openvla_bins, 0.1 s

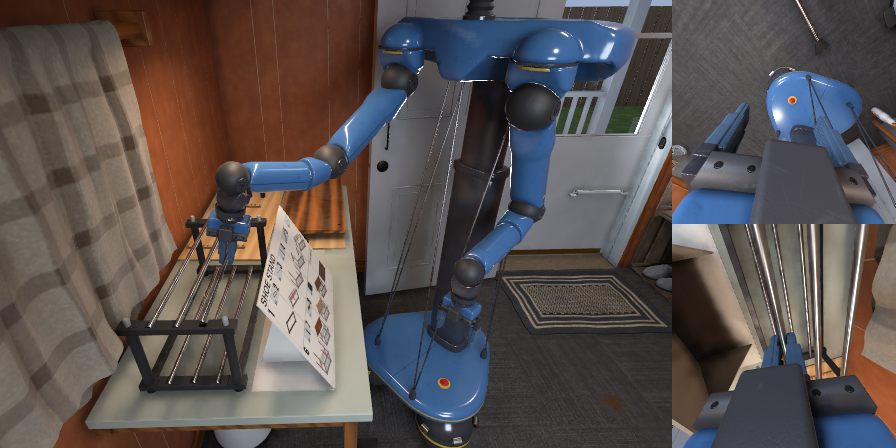R -276 85 957, -20 84 50, -98 -17 -12, 11. L 353 319 1112, 1 86 50, -68 -36 63, 94. Base. Camera 1549, -1 -86 -50

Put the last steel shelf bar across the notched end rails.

129 130 128 128 128 128 0 128 128 128 128 128 128 255 128 128 128
